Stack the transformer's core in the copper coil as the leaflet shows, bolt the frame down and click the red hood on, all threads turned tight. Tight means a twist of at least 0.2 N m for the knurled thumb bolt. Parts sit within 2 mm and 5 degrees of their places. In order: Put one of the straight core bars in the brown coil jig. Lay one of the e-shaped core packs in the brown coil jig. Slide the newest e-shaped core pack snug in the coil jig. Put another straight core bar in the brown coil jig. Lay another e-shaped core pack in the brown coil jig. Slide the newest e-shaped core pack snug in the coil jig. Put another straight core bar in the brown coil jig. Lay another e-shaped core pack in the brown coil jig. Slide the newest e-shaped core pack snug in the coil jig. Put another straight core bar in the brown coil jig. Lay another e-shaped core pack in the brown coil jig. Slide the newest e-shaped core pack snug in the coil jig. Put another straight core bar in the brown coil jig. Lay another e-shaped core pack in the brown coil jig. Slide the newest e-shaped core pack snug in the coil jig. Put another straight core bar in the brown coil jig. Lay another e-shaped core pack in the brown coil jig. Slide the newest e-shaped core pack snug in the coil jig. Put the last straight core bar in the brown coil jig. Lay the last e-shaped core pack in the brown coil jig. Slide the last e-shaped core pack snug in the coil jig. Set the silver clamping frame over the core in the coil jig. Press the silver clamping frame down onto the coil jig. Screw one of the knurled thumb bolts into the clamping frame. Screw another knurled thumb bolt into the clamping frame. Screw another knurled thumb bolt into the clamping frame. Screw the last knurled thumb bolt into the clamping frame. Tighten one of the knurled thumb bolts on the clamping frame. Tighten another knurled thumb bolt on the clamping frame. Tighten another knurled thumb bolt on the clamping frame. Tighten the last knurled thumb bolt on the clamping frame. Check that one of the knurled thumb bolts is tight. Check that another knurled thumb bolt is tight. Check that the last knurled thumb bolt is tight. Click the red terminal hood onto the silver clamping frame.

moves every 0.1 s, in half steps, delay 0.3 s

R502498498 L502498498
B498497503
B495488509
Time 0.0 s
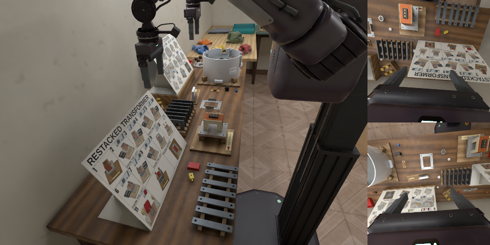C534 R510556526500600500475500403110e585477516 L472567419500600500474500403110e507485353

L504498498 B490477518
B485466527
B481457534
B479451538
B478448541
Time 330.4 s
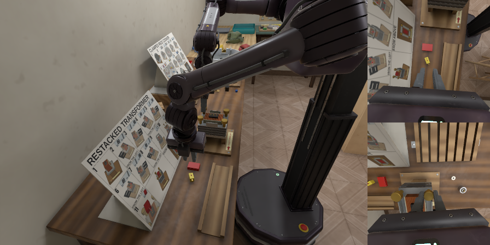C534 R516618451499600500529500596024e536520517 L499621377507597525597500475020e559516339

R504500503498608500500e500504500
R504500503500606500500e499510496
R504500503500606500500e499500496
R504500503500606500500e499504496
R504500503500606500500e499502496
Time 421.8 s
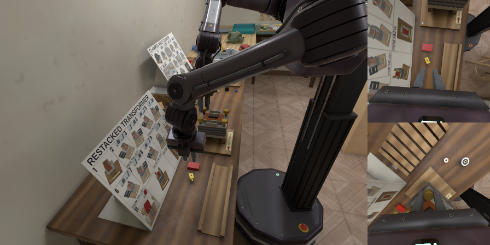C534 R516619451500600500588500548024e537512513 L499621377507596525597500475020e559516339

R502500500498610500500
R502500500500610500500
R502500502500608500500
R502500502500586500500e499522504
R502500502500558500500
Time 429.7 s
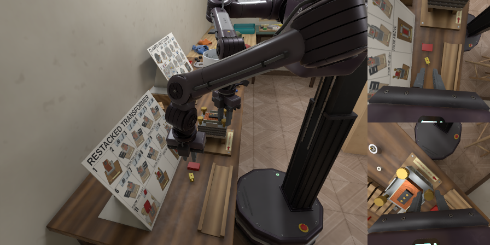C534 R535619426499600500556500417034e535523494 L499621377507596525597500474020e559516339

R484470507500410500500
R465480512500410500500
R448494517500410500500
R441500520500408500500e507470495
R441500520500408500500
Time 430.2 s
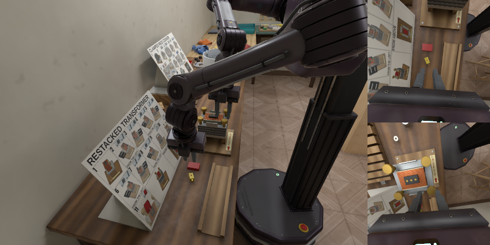C534 R532612426500600500597500474034e537514494 L500621377507596525597500475020e559516339

R441500520500408500500
R446504519500410500500
R461512513500410502500
R478524508500410502500
R493528505500410502500e496520487
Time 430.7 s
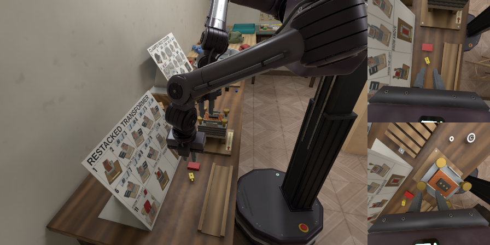C534 R516612431500600500582500557034e538506493 L499621377507596525597500475020e558516339

R499526504500416500500e492528497
R504516503500448500500e494522497
R502506502500482502500
hold
R504498503
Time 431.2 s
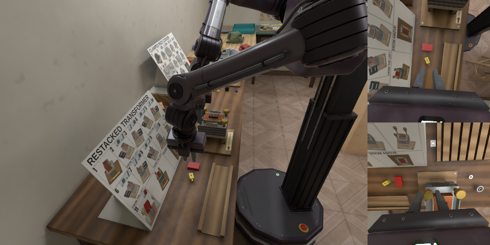C534 R511619432500600500516500599034e539507490 L499621377507596525597500475020e559516339

R504498503500500500466
hold
hold
hold
hold
hold
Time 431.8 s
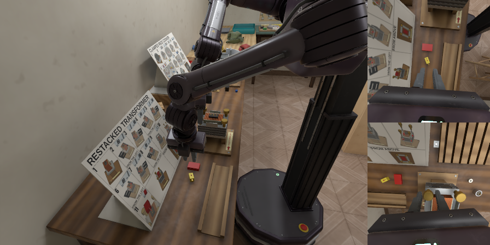C534 R511619432500600500512500599034e538508490 L499621377507596525597500475020e559516339

R504498503500508500500
R504498503500546500500
R502498502498588500500
R502498502498608500500
R502498502500612500500e492536509
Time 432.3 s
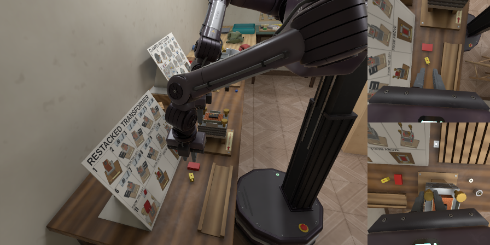C534 R511619432500600500514500599024e538508490 L499621377507596525597500475020e559516339

R502498502500610500500
R504498503500610500500
R504500503500610500500e497532506
R502500502500612500500
R504500503500612500500e498516500
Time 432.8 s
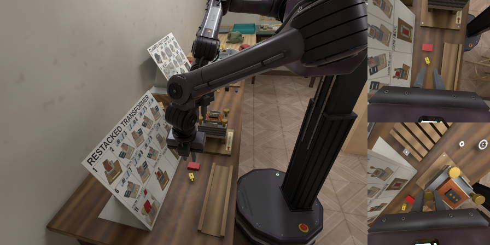C534 R511619432500600500588500547024e536517495 L499621377507596525597500475020e559516339

R502500502500612500500e498506498
R502498500500610500500e499504496
R502498502500606500500
R502498502498584500500e500516500 Le495504505
R502498502498558500500
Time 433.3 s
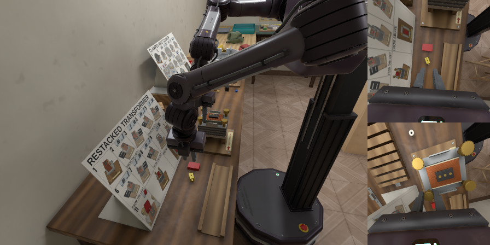C534 R511619432500600500585500447025e535522497 L499621377507596525597500475020e558516339

R502498502500538500500
R502500502500526500500
hold
hold
R504500503500502500510
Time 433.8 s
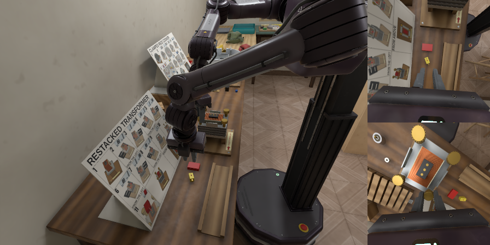C534 R511619432500600500533500406024e535526498 L500621377507596525597500475020e559516339

hold
hold
hold
hold
hold
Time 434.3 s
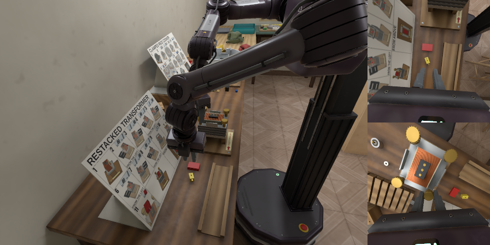C534 R511619432500600500528500404030e535526498 L499621377507596525597500475020e559516339

hold
R502458502e502460498 L507526538500500500540
R503426507500494500500e505424505 L513556574500500500540
R512442535500468500500e506432525 L518568589498500500540
R522478567500440500500e505456552 L515566584500500502540
R526496580500426500500e508466567 L512572559
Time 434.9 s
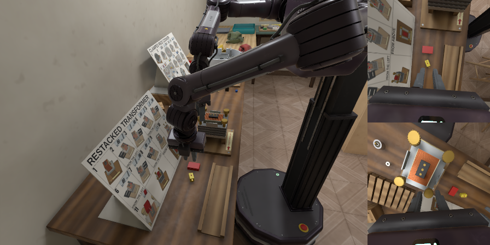C534 R511614432500600500528500404034e535523498 L500626383507596526597500474020e558518340

R524498580500424500500 L506570532
R525498576500426500500 L504544511
R527500574500426500500
R527502576500424500500
R524506578500424500500
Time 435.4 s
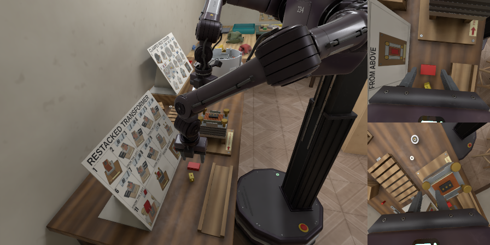C534 R516609450500600500577500436034e537509512 L503645399507597525597500474062e549529349

R524510578502424500500
R525514576502424500500
R525518574500424500500
R525522574500426500500e527506554
R525522574500426500500e529526562
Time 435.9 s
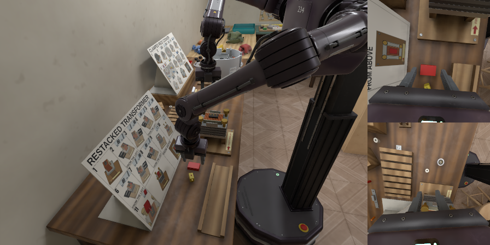C534 R522611471499600500600501503034e543504530 L503645398506597525597500474062e549530350

R525522574500424500500e534544569
R525522574500424500500e542550573
R525522574502424500500e548554572
R525522574502424500500e555552567
R526520568500428500500e555536553
